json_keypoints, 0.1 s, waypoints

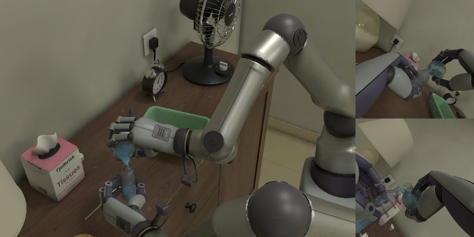R 620 -71 218, 69 -39 -61, 68 5 73, 46, tips 17 17 137, 25 77 138, 6 80 138, -14 76 134. L 606 -11 154, -7 -98 -17, -99 9 -8, 31, tips 17 -26 137, 24 -73 138, 6 -74 137, -14 -72 134. Camera 473 698 933, 1 -77 -63, -100 1 -2
{"right": {"points": [537.8, -24.5, 291.7, 597.8, -72.8, 194.1, 642.5, -69.6, 241.9], "thumb": [17.3, 16.6, 137.0], "index": [24.8, 77.3, 138.0], "middle": [5.5, 79.9, 138.3], "ring": [-14.0, 76.0, 133.7]}, "left": {"points": [615.1, 107.3, 174.6, 581.1, -8.4, 151.6, 631.7, -12.8, 155.7], "thumb": [16.9, -26.1, 136.6], "index": [24.4, -73.1, 137.8], "middle": [5.5, -74.0, 137.5], "ring": [-13.7, -72.3, 133.7]}}

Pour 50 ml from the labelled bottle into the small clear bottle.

{"right": {"points": [537.4, -25.6, 291.2, 602.3, -73.0, 198.4, 637.3, -70.6, 235.9], "thumb": [18.7, 49.7, 128.9], "index": [22.9, 58.7, 133.0], "middle": [5.5, 68.5, 134.9], "ring": [-14.2, 73.4, 133.1]}, "left": {"points": [614.1, 107.8, 174.9, 587.6, -8.5, 152.4, 624.0, -11.6, 155.4], "thumb": [16.8, -53.4, 128.5], "index": [23.5, -58.0, 132.8], "middle": [5.5, -65.3, 134.0], "ring": [-13.7, -66.8, 132.3]}}
